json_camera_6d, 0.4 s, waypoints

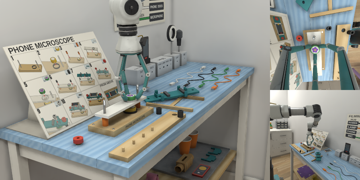R -16 19 1140, 3 96 28, 40 24 -88, 34, tips 0 -23 199, 20 12 199, -21 12 199. Base. Camera 412, -3 -96 -28
{"arm": {"position": [-0.016, 0.019, 1.140], "rotation": [0.915, -0.137, 0.379, 0.401, 0.244, -0.883], "gripper": 0.034, "thumb": [0.000, -0.023, 0.199], "index": [0.020, 0.012, 0.199], "middle": [-0.021, 0.012, 0.199]}, "base": [0.000, 0.000, 0.000]}

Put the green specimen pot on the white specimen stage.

{"arm": {"position": [-0.016, 0.020, 1.140], "rotation": [0.915, -0.138, 0.378, 0.402, 0.244, -0.883], "gripper": 0.043, "thumb": [0.000, -0.027, 0.199], "index": [0.023, 0.014, 0.199], "middle": [-0.025, 0.015, 0.200]}, "base": [0.000, 0.000, 0.000]}
